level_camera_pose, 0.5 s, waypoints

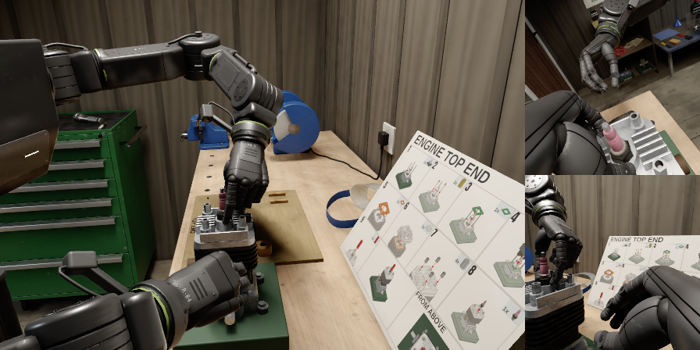R -73 287 399, -4 62 78, 87 -36 34, 11, tips 13 27 105, 18 51 105, 3 51 105, -10 52 102, -23 53 92. L -67 267 543, -33 94 -7, -17 1 99, 15, tips 14 -20 104, 13 -58 105, 6 -38 53, -9 -36 47, -18 -35 43. Base. Camera 462, -1 35 94, 100 4 0
R482572350496562578587464534011t500500500i500500500m500500500r500500500l500500500 L483567386467594493483501599015t500500500i500500500m500500500r500500500l500500500 B500500500

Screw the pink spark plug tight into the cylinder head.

R482572350496563578587464534011i500501500 L482567386482594471417502555015t499500500i500499500m499501508r501503506l501502505
